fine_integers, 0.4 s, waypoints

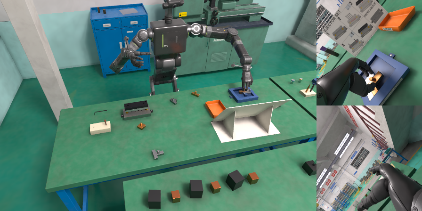R 522 -279 477, 56 82 13, 81 -57 11, 96, tips 15 -12 123, 21 106 124, 4 106 125, -13 107 122, -28 104 102. L 460 520 58, 4 8 -100, -96 28 -2, 24, tips 16 -28 124, 24 -67 125, 6 -67 125, -9 -40 63, -21 -38 56. Base. Camera 1675 -439 1081, -74 15 -65, 21 98 -2
52179,-27913,47682,-14844,-8933,-18008,9600,1494,-1203,12306,2112,10567,12423,394,10635,12532,-1255,10671,12162,-2813,10438,10222,45969,51967,5847,-18378,24418,640,2408,1558,-2778,12368,2399,-6652,12536,561,-6721,12507,-942,-3999,6251,-2088,-3794,5628,0,0,0

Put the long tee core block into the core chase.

52125,-27937,47708,-14840,-8935,-18012,9600,1492,-1200,12307,2113,10562,12425,393,10631,12533,-1256,10665,12164,-2814,10435,10224,44996,50557,10195,-18351,22673,-410,2798,1520,-2561,12412,2396,-6812,12539,660,-6819,12516,-990,-3995,6491,-2105,-3789,5811,3,-23,0
